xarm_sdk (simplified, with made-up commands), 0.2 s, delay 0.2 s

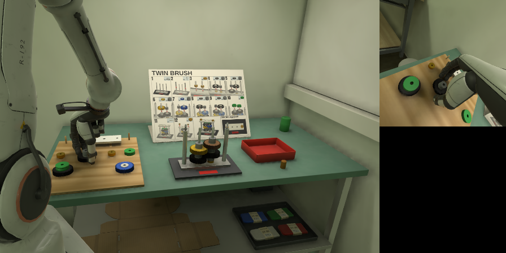R 382 407 31, 1 0 -100, 12 99 0, 62, tips 21 25 177, 34 108 178, 9 109 178, -14 59 81, -31 59 73. Base. Camera 8 -399 459, 69 63 -36, 69 -72 5
arm.set_servo_cartesian([381.6, 406.6, 30.7, 179.8, 0.3, 172.9])
arm.set_gripper_position(386)
arm.move_thumb(21.1, 25.1, 176.7)
arm.move_index(34.0, 107.9, 178.2)
arm.move_middle(9.3, 108.7, 178.1)
arm.move_ring(-13.7, 59.4, 80.8)
arm.move_little(-31.4, 59.0, 73.2)
base.move(0.0, 0.0, 0.0)

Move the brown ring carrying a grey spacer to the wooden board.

arm.set_servo_cartesian([384.8, 403.4, 57.3, 179.8, 0.3, 172.9])
arm.set_gripper_position(465)
arm.move_thumb(21.1, 19.1, 176.7)
arm.move_index(34.0, 113.9, 178.2)
arm.move_middle(9.2, 113.6, 178.1)
arm.move_ring(-13.6, 57.2, 89.0)
arm.move_little(-30.0, 55.8, 83.1)
base.move(0.1, 0.1, 0.0)
